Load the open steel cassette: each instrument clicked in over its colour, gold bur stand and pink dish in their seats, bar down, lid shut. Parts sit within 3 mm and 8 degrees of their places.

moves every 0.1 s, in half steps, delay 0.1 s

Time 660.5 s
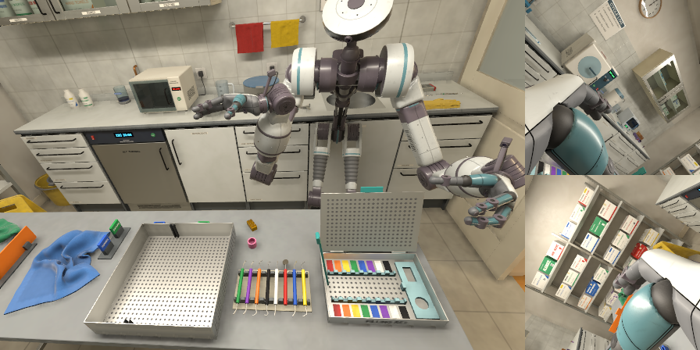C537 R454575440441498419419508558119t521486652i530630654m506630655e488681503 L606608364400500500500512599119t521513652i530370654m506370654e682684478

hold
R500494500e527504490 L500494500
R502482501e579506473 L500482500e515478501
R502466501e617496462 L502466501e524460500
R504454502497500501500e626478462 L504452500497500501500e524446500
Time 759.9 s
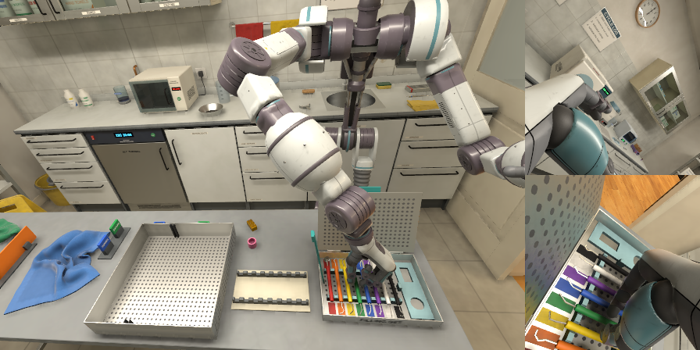C537 R553663345471595490593526475004t521539653i524573654m509554583e485541426 L607572324400500500500512599119t521514652i530370654m506370654e690637444

Ri499507501m500501505
R503500499i498507501m500500503
R503498499i498508502m500500503
R503496499m500500503
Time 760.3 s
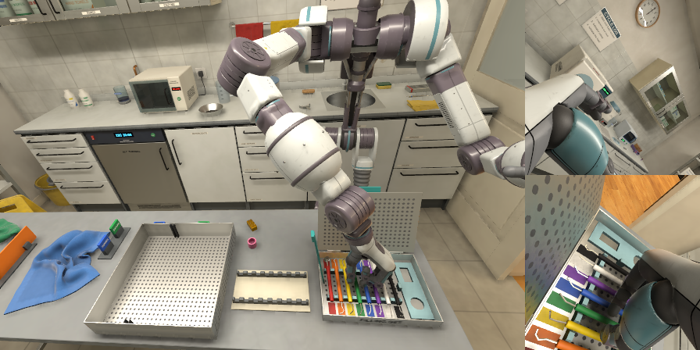C537 R553663345471595490593526475004t521539653i524575653m509554589e485541426 L607572324400500500500512599119t521514652i530370654m506370654e690637444

hold
Rm500501503
hold
Ri499505502
R502500501t500502500i499503501
R502496501501498498500t500505500i500497501
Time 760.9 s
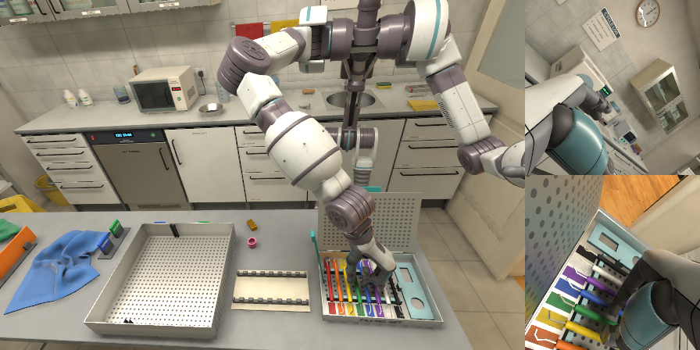C537 R553663345471595490593526475006t521539653i523577655m509555593e485540426 L607572324400500500500512599119t521514652i530370654m506370654e690637444

R503494499503494499500i501494500
R500496500503496499500t500505500i501493500
Rt500504500i501492499
R498500499t500504500i501493500
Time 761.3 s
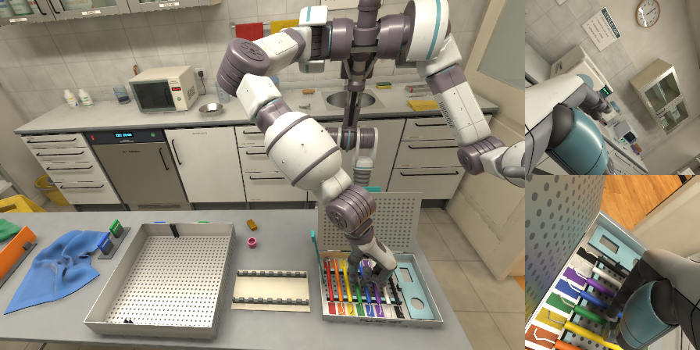C537 R553662345472595491594526478000t521544653i524572655m509555593e485541426 L607573324400500500500512599119t521514652i530370654m506370654e690637444

R496504498t500504500i501494500
R494504499t500504500
R494504499t500501500i500497499
R496504500t500506498i501492498m500500498
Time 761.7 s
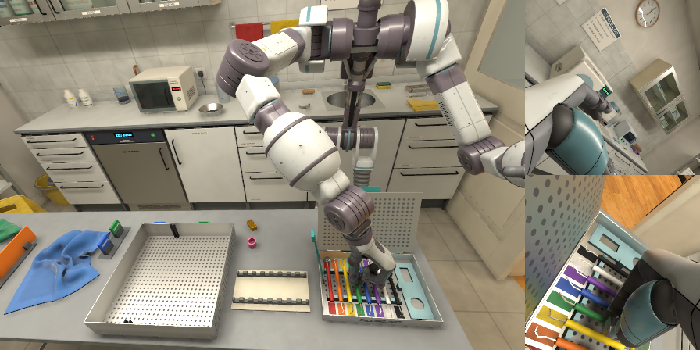C537 R552662345472596491594526478000t522548654i525566656m509555593e484542426 L607572324400500500500512599119t521514652i530370654m506370654e690637444

R496508500m500499496
R497510501t500504499i501496499
R500508500m500500496
R499508502t500503499m500500496
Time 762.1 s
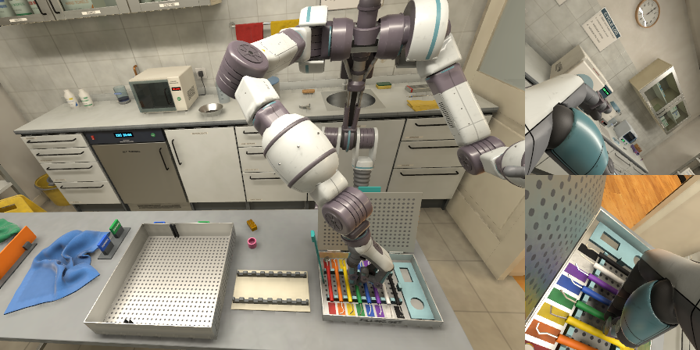C537 R552663345472596491594525478000t521549653i525565655m509554590e484542427 L607572324400500500500512599119t521514652i530370654m506370654e690637444

R498508504i500498499
R498504504i500495499
Rm500500499
R498502504i501496499
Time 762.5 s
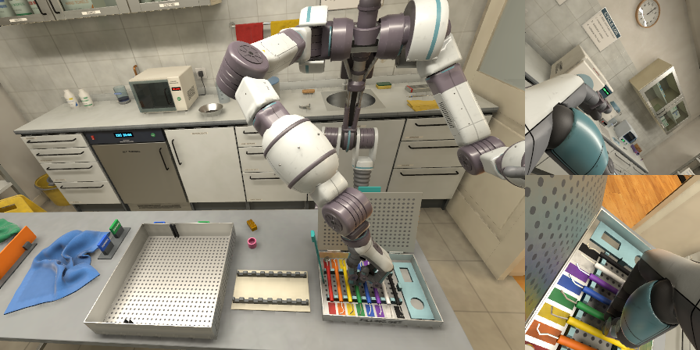C537 R552664345472596491594525478000t521548653i525564655m509554586e484543426 L607573324400500500500512599119t521514652i530370654m506370654e690637444

R498504504
R499508502
R500512500i501496499
R502516501
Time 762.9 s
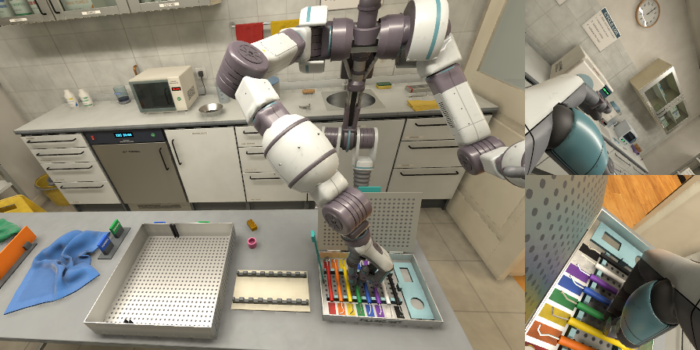C537 R552664345472596490594525477000t521548653i525564655m509554585e484543426 L607572324400500500500512599119t521514652i530370654m506370654e690637444

R499520502
R499520502t500504498
Rt500504498i500500499
hold
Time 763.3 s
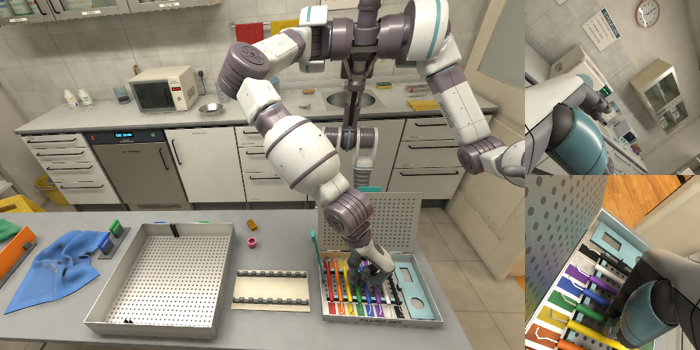C537 R553664345472596490594525477000t521546654i526562654m509554585e485544426 L607572324400500500500512599119t521514652i530370654m506370654e689637444

hold
Rt500505498
R492510503i500504501
R489494504t500502499i500508502m500500502
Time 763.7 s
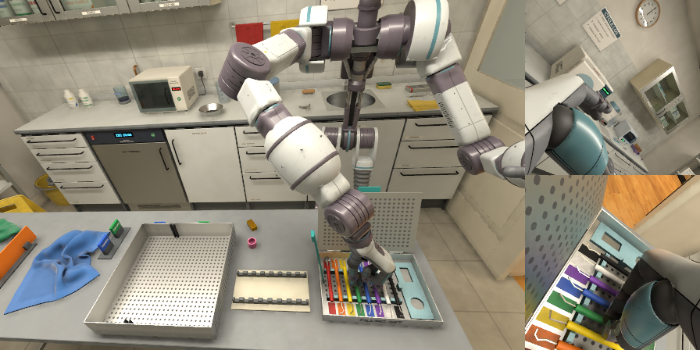C537 R553665345472596490594525478000t521544653i526559653m509554585e485544426 L607573324400500500500512599119t521514652i530370654m506370654e690638444

R488472507i500510502m500500505
R488446516500496500500t500497500i499515502m500500507
R490428526500490500500t500493500i499516501
R488430539504478500500t500490500i498515500
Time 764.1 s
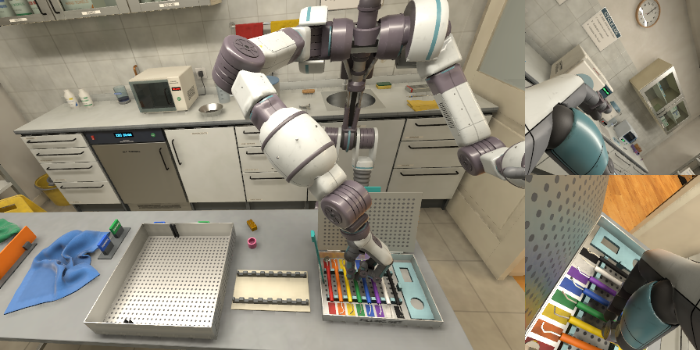C537 R551657347472595490595525479000t521544653i526569656m509554591e482539428 L607572324400500500500512599119t521514652i530370654m506370654e690638444

R484444548509468500500t500490500i498512499
R477456549509462500500t500490500i498510499
R470460545509462500500t500490500i498510499
R465464541509462500500t500489500i498510500
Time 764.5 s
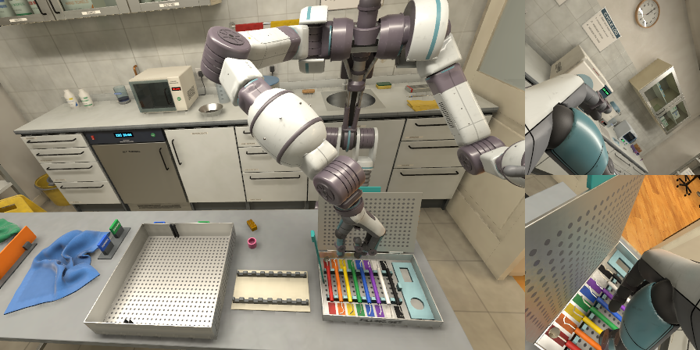C537 R547645357475596487597526503017t521532653i524585655m509554592e473534434 L607572324400500500500512599119t521514652i530370654m506370654e690637444

R461466537509460500500t500489500i498510500
R455470530509460500500t501491500i499508500
R451472524509462500500
R448476517509462500500t501498501
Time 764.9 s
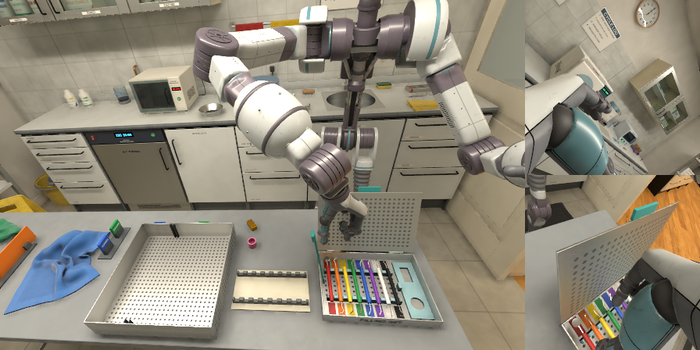C537 R539638364479597485592525531035t521520653i522596655m509554592e465534440 L607572324400500500500512599119t521514652i530370654m506370654e690637444

R446480512509460500500
R445484509509460500500
R446486508508462502500
R444488507508462502500
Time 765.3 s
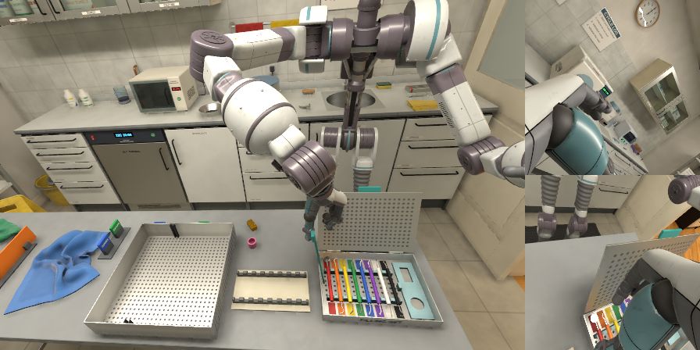C537 R528633367485597484579522557037t522518654i522597655m509554592e462535443 L607572324400500500500512599119t521514652i530370654m506370654e690637444

R444492507509460500500e501498498
R443498509509460500500
R444504511508462502500
R448510517508462502500
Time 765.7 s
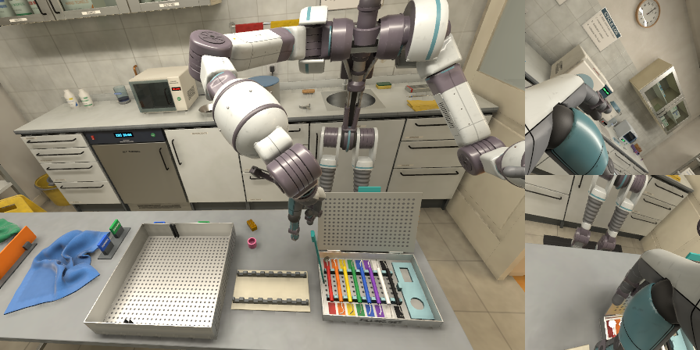C537 R516632368490598485560518578037t522519654i522597655m509554592e461535443 L607573324400500500500512599119t521514652i530370654m506370654e690638444

R452518522508462502500
R459526527508462502500
R463530531506460501500
R469534534506460501500
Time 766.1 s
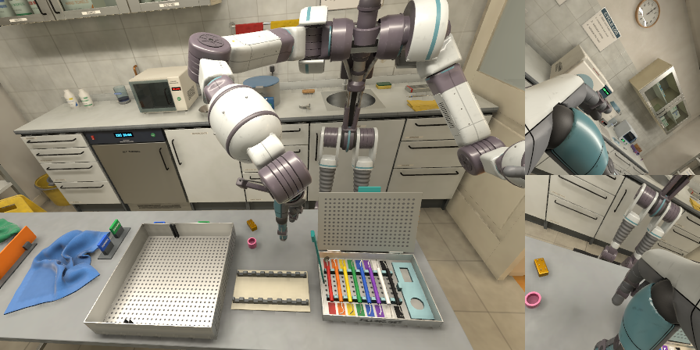C537 R508634373493599487540515591037t522519654i522597655m509554592e460537444 L607572324400500500500512599119t521514652i530370654m506370654e690638444

R470534537508462502500
R473534538508462502500e496504505
R474534541506462501500e495502506
R473532543506460501500
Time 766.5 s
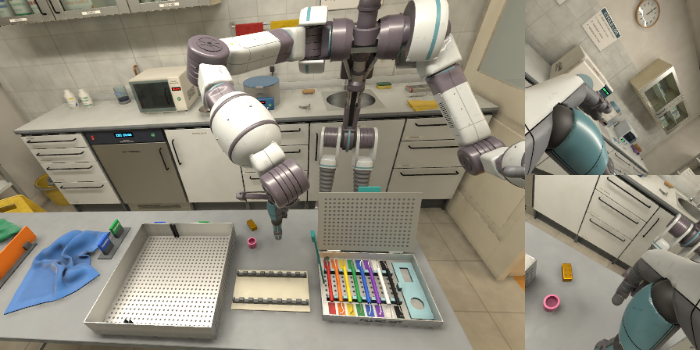C537 R501642381497599490508510599037t522519654i522597655m509554592e458539446 L607572324400500500500512599119t521514652i530370654m506370654e690638444

R471532544506460501500
R468530545509462500500
R463528547509462500500
R458522547506462501500
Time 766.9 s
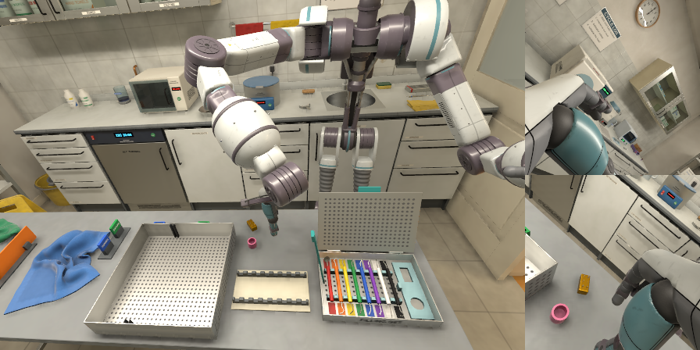C537 R494649391499600495480505598037t522519654i522597655m509554592e455540449 L607573324400500500500512599119t521514652i530370654m506370654e690638444

R453522549506462501500
R448526550506466501500
R446534550504474500500e474500532
R455542539502486501500
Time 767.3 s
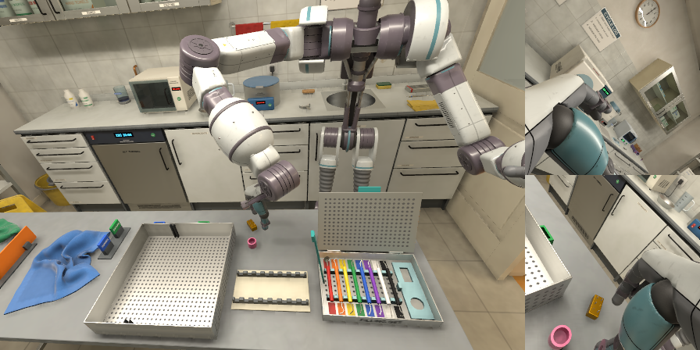C537 R484654401500600499455501589037t522519654i522598655m509554592e450540455 L607572324400500500500512599119t521514652i530370654m506370654e690637444

R471540524
R488526512
R496510503500500500500
hold
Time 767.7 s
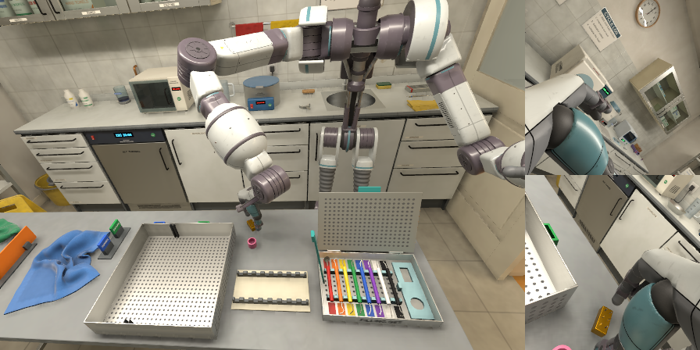C537 R479661406500600499451501587037t522519654i522598655m509554592e447542459 L607573324400500500500512599119t521514652i530370654m506370654e690638444

hold
hold
hold
hold
R500498500
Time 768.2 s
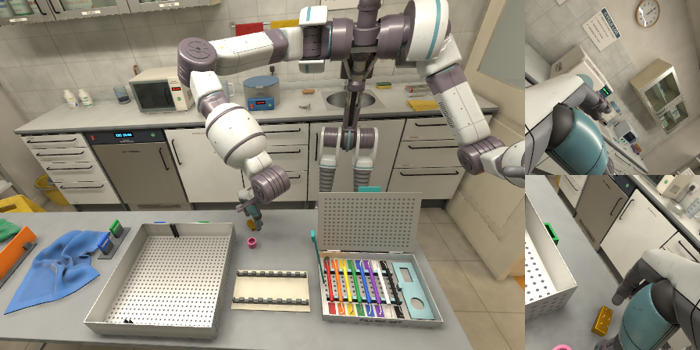C537 R479661406501600499451501587037t522519654i522598655m509554592e447542459 L607572324400500500500512599119t521514652i530370654m506370654e690637444

hold
hold
hold
R495508511502500501500e490516511
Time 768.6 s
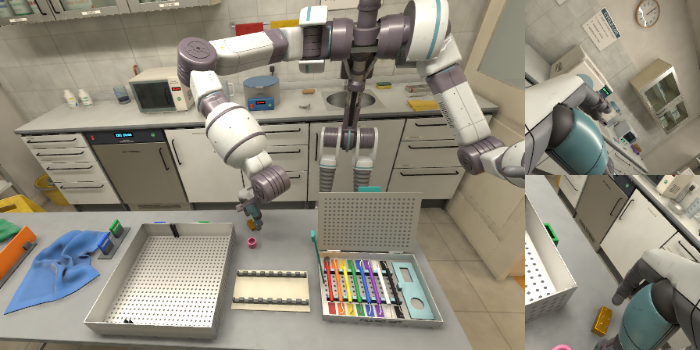C537 R479661406501600499451501587037t522519654i522598655m509554592e446542459 L607572324400500500500512599119t521514652i530370654m506370654e690637444

R490514517e484532521
R490526517e488532516
R495528506
R499526502
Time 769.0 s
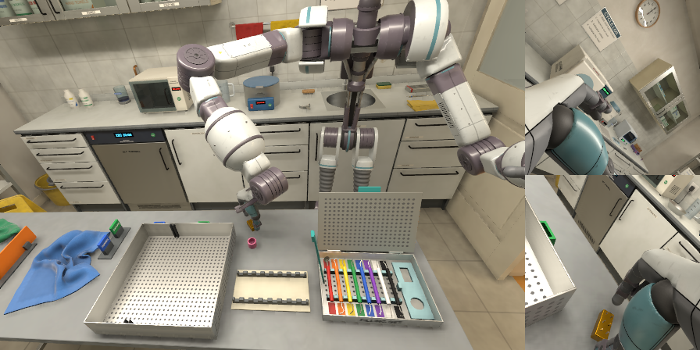C537 R477664409500600500451500587037t522519654i522598655m509554592e444547462 L607572324400500500500512599119t521514652i530370654m506370654e690638444

R502520501
hold
hold
Rt500503500i500498500
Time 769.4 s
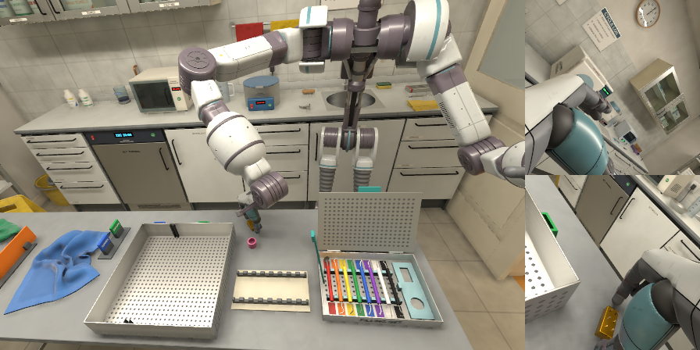C537 R477667409500600500451500587037t522519654i522598655m509554592e445549461 L607572324400500500500512599119t521514652i530370654m506370654e690638444

Rt500506500i500495500
R500502500
Rt500505500i500495500
Rt500505499i501495500
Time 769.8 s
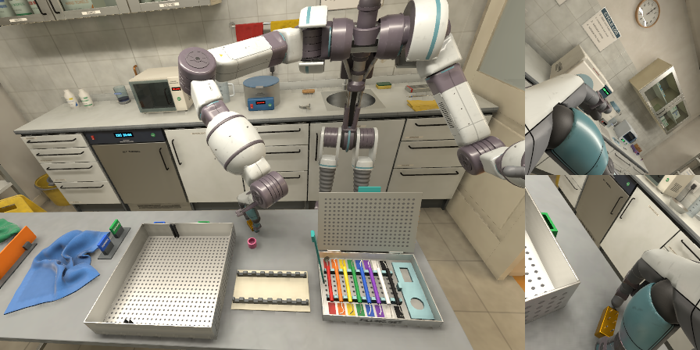C537 R477668409500600500451500587029t522524654i522593655m509554592e445549461 L607572324400500500500512599119t521514652i530370654m506370654e690638444

Ri501495500
Rt500504500i501495500
Rt500499500i500499500
Rt500504499i500495499m500500499
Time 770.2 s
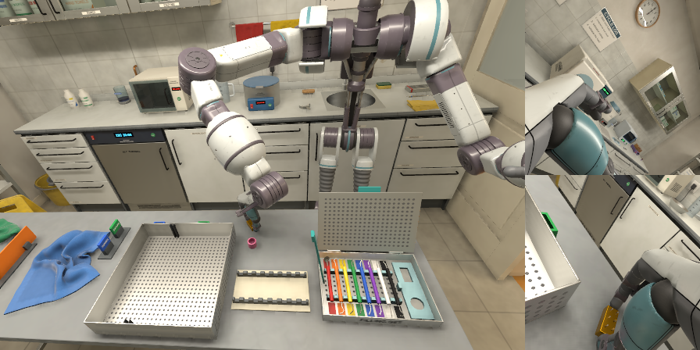C537 R477668409500600500451500587024t522527653i523589655m509554592e445549461 L607572324400500500500512599119t521514652i530370654m506370654e690638444

Rt501510498i501490498m500500496
Rt501514497i502487497
Rm500500496
Rt501514498i502487498m500500496
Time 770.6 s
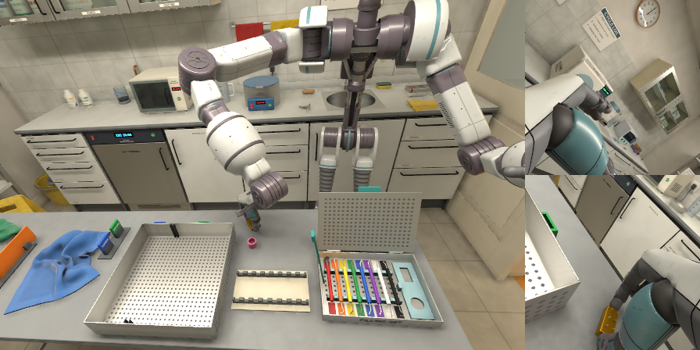C537 R477668409500600500451500587022t522528653i523587654m509554589e445549461 L607572324400500500500512599119t521514652i530370654m506370654e690638444

Rm500500496
Rm500500496
R500496500m500500496
R504476495
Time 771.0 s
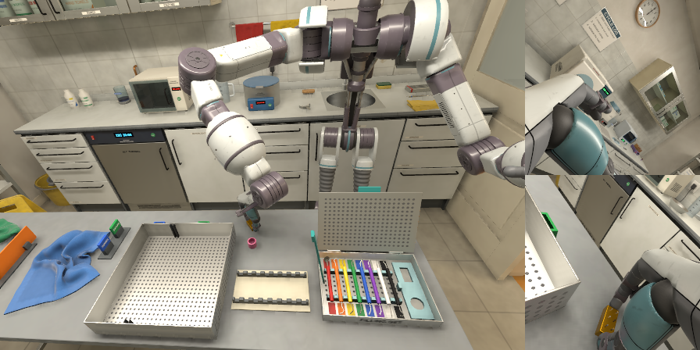C537 R477668409500600500451500587022t522529653i523588655m509554584e445549461 L607572324400500500500512599119t521514652i530370654m506370654e690638444

R515452487i501486497m500500496
R535436472500504500500
R554434459502506501500
R568440444502510501500t501513497m500502499
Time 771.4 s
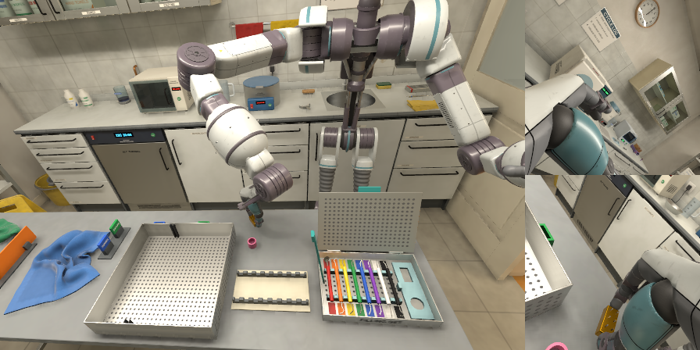C537 R480659406500600500452500588022t522529653i522588655m509554580e445546461 L607572324400500500500512599119t521514652i530370654m506370654e690637444

R575446438500512500500e546480444
R577452439500514500500e551484442
R576450441500516500500e552486445
R577448444500518500500e551488449
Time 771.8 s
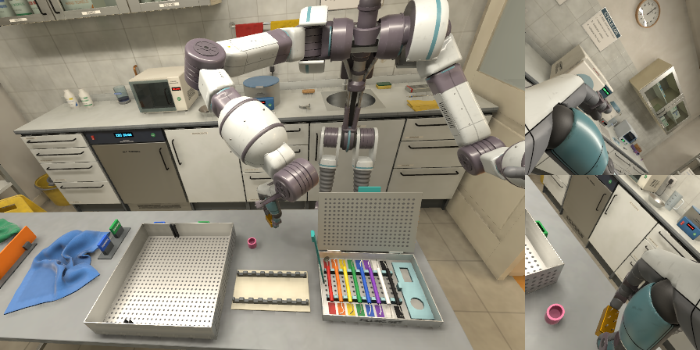C537 R496647394500600500460500592023t522529653i522588655m509556579e455542449 L607573324400500500500512599119t521514652i530370654m506370654e690637444

R577446444500518500500e552486451
R579446444499518497500e553486454
R579446444499518497500
R581454445500518500500
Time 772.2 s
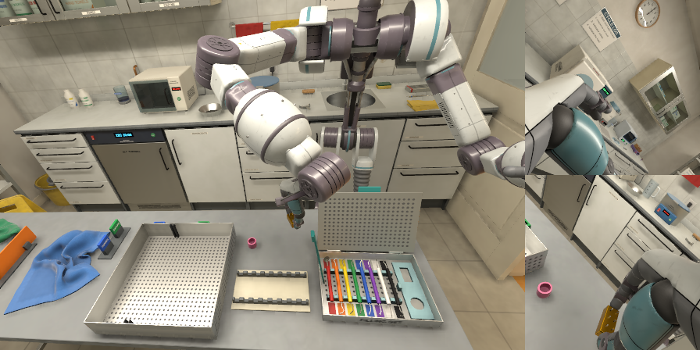C537 R512636382500600500472500596023t522529653i522588655m509556579e466539439 L607572324400500500500512599119t521514652i530370654m506370654e690638444

R585470447500518500500
R586500450498518499500
R582530452498518499500
R579552458500518500500
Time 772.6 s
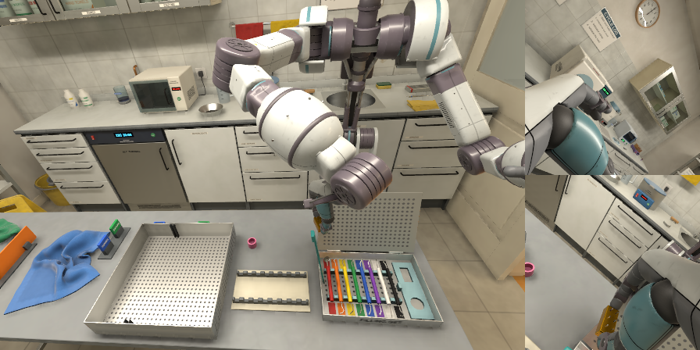C537 R532631370500600500487500599023t522529653i522588655m509556579e480539429 L607572324400500500500512599119t521514652i530370654m506370654e690637444

R581562463498518499500e573544462
R584562467498516499500
R590554469498516499500
R595546472498516499500
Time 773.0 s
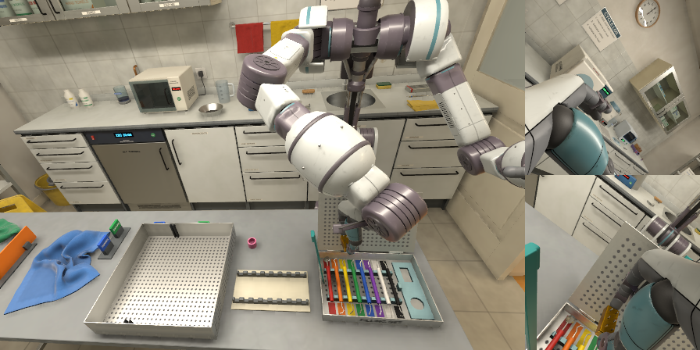C537 R547641363500600501498499600023t522529653i522588655m509556579e496549420 L607572324400500500500512599119t521514652i530370654m506370654e690637444

R599538473497514501500
R601532472497510501500
R601530472498508499500
R601532472
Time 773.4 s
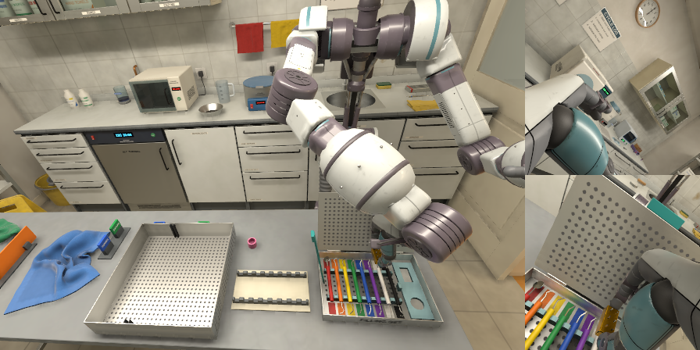C537 R571650356500600501509499600023t522529653i522588655m509556579e515558415 L607572324400500500500512599119t521514652i530370654m506370654e690637444

R596536474e602560495
R573540481e582566503
R543542489e557556507
R517524492e528528506
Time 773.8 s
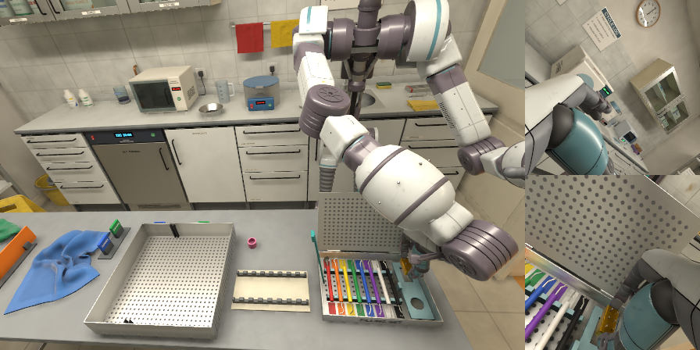C537 R589658352500600502511498599023t522529653i522588655m509556579e536570413 L607573324400500500500512599119t521514652i530370654m506370654e690638444

Re507508503
hold
hold
R499504502500500496500
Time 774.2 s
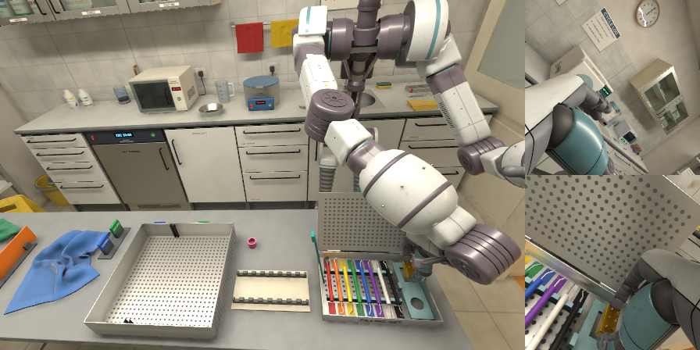C537 R590660351500600501510499599023t522529653i522588655m509556579e540573414 L607572324400500500500512599119t521514652i530370654m506370654e690638444

R497504501502500492500
R493504501505500489500
R493504501506500487500
R493506501507500486500
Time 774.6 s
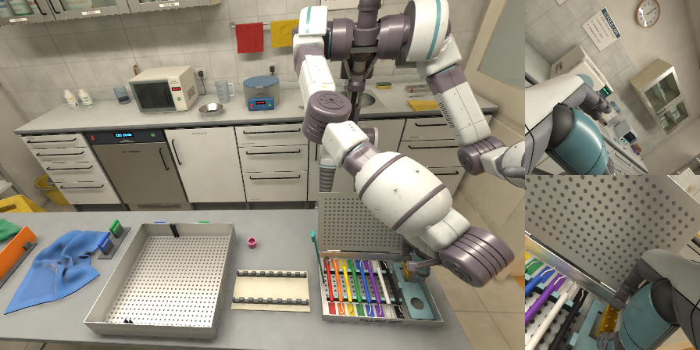C537 R589661352506600503510497599023t522529653i522588655m509556579e539575414 L607572324400500500500512599119t521514652i530370654m506370654e690638444

R496506503505500485500
R497508501505502485500
R496508500507500486500
R497508501506500487500
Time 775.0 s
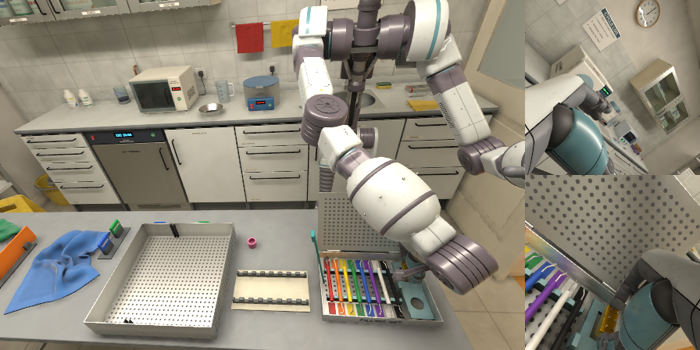C537 R589662352517598507510491599023t522529653i522588655m509556579e537577415 L607572324400500500500512599119t521514652i530370654m506370654e690638444

R500506500503500493500
R498508499
R500510500
R500508500500500500500
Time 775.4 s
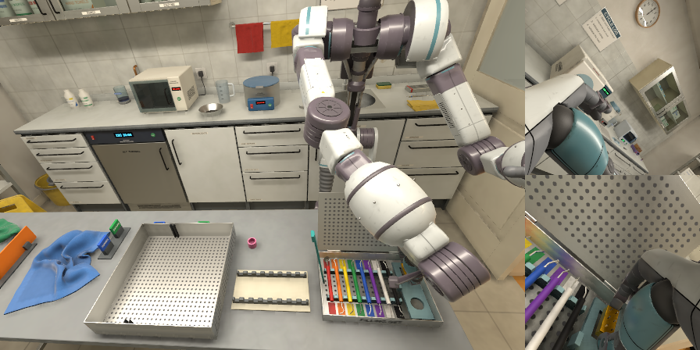C537 R589664352522597509510489599023t522529653i522588655m509556579e539580416 L607572324400500500500512599119t521514652i530370654m506370654e690638444

R499504497
R495500496
R495500496499500502500
R501502498495500511500
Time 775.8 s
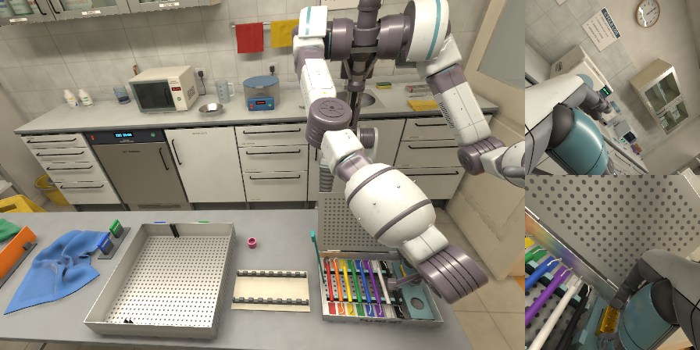C537 R588665352522597509510489599023t522529653i522588655m509556579e541580416 L607572324400500500500512599119t521514652i530370654m506370654e690638444

R508504502489500524500
R511506505486500529500
R511510505489500528500
R507508503493500519500
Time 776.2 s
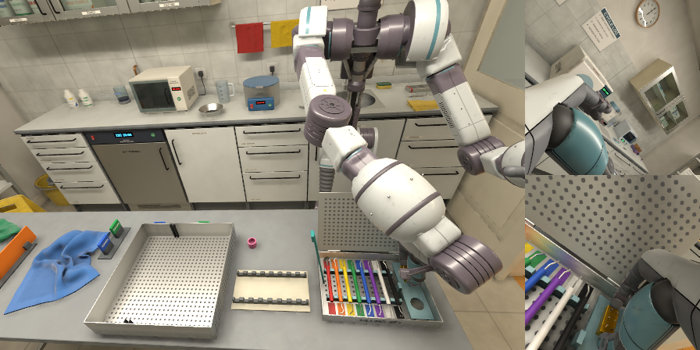C537 R589666352506600502511497599023t522529653i522588655m509556579e540578415 L607572324400500500500512599119t521514652i530370654m506370654e690638444

R504502500497500507500
hold
hold
R500500500500500500500
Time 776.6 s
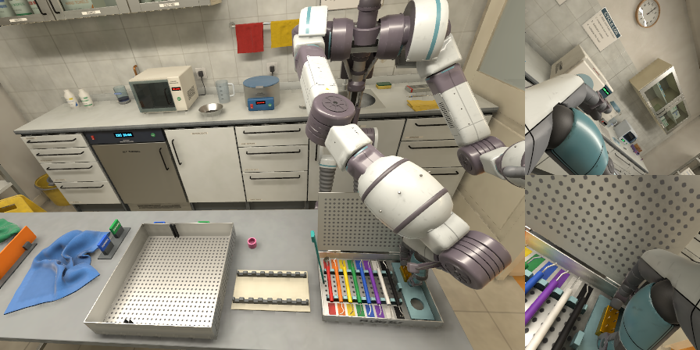C537 R589666352500600500511500599023t522529653i522587655m509556579e541577415 L607573324400500500500512599119t521514652i530370654m506370654e690638444

hold
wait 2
Rt500511498i502488498
R498502499t500505499i501495499
Rt500499500i500501500
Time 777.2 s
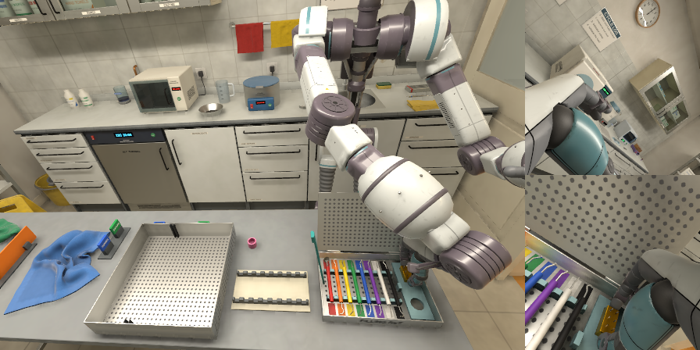C537 R589666352500600500511500599023t522529653i522588655m509556579e541577415 L607572324400500500500512599119t521514652i530370654m506370654e690638444

R500504500
Ri500501500e499510502
Rt501500500
Rt500498500i499503500
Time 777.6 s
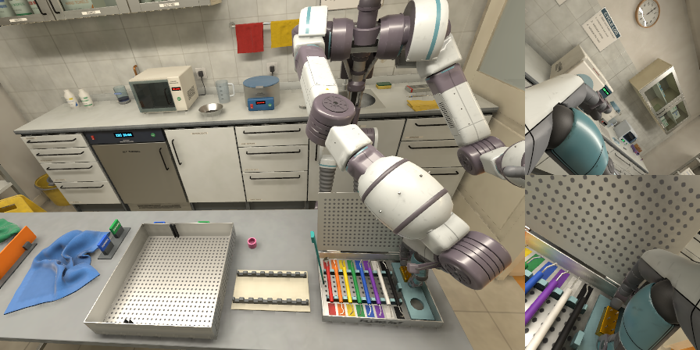C537 R589666352500600500511500599025t521526653i522588655m509556579e541577415 L607572324400500500500512599119t521514652i530370654m506370654e690638444

Rt500496500i499507500m500499503
Rt500496500i499508500m500498508
Rt500497500i499508500m500498509
Rm500499509
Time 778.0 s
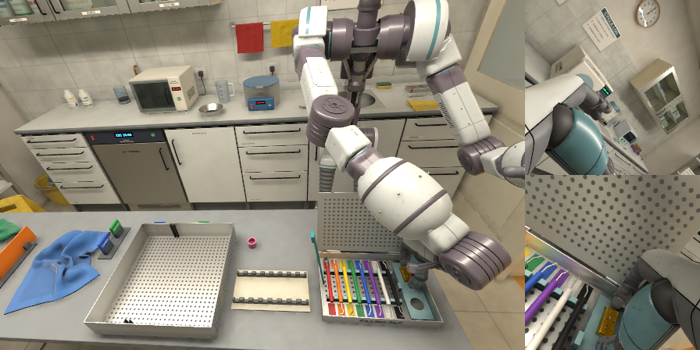C537 R589667352500600500511500599030t522523653i522592654m509555582e541578415 L607573324400500500500512599119t521514652i530370654m506370654e690638444

R501502498i499505501m500500506
R501500498i499505501
R501500498m500500502
R499498497
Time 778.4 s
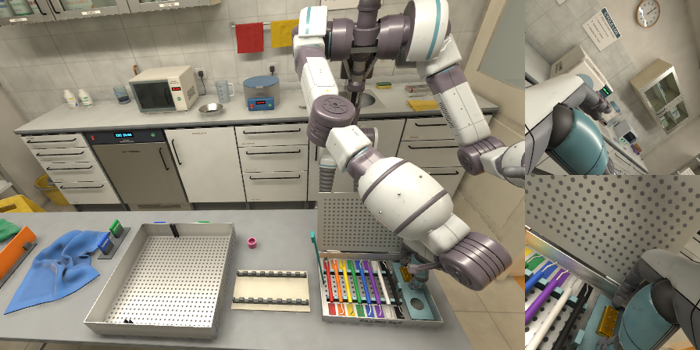C537 R589666352500600500511500599032t522522653i521595655m509554591e542578415 L607573324400500500500512599119t521514652i530370654m506370654e690638444

R498492499
R500486500i500501500e488500501
R500474500i500498500
R500464500t500501500
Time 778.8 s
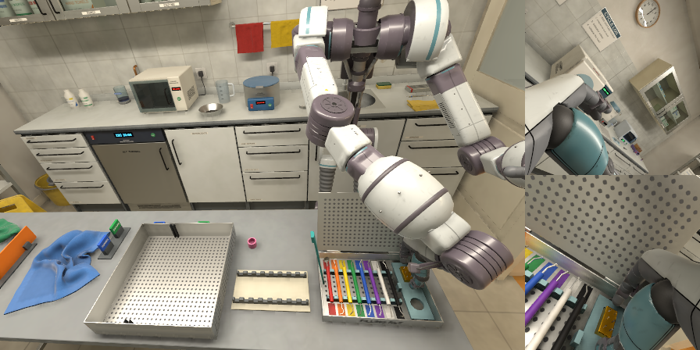C537 R589665352500600500511500599033t522522653i521597655m509554592e541578415 L607573324400500500500512599119t521514652i530370654m506370654e690638444

R485454499t500504500i501494500
R463454503t500502500i501497499
R432462508500494500500t500506499i501492499m500500498
R409470510501486503500t500501500i500497500m500501501
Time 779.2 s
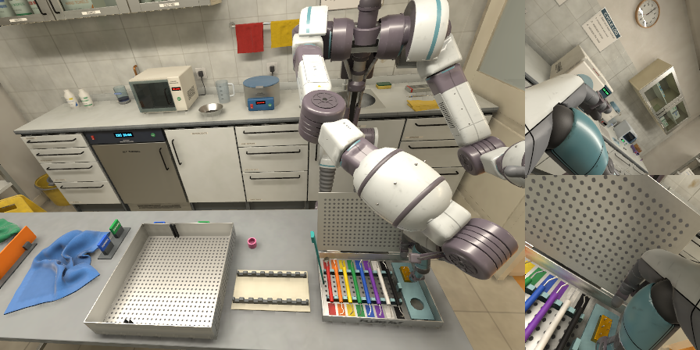C537 R586656352500600499511501599029t522524653i522593655m509554592e533573415 L607572324400500500500512599119t521514652i530370654m506370654e690638444

R397480513500480504500t500501500i500498500m500500501
R396488515499476506500t500506499i501493499m500500498
R396490515499474506500t500500501i500501500m500500501
R396492515499474506500t500499500m500500501
